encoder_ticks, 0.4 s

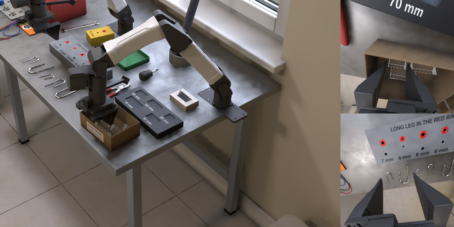R joints 1 22 77 78 89 -1, 397 -296 123, 4 1 -100, -2 100 1, 75. L joints 20 38 75 61 92 24, 447 148 24, 11 0 -99, -7 100 0, 48. Camera 1211 1417 1252, -49 -60 -63, -78 62 2
2054,2298,2928,2938,3066,2040,75,2275,2482,2902,2745,3098,2322,48

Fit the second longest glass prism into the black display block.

2054,2298,2928,2938,3066,2040,75,2274,2476,2866,2795,3098,2325,48
